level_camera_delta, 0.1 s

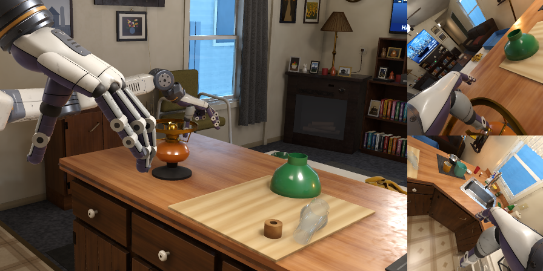R -118 156 505, 0 100 0, 100 0 2, 96, tips 15 -12 123, 21 106 124, 4 106 125, -13 107 122, -28 104 102. L 4 386 1576, 18 98 8, -90 19 -39, 96, tips 13 10 123, 24 -104 125, 6 -107 126, -10 -40 66, -22 -39 59. Base. Camera 1449, 1 25 97, 100 -3 0

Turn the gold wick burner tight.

R499500500 L483495474505500490500t503500500i500498500m500500500r500500500l501500500 B500500500
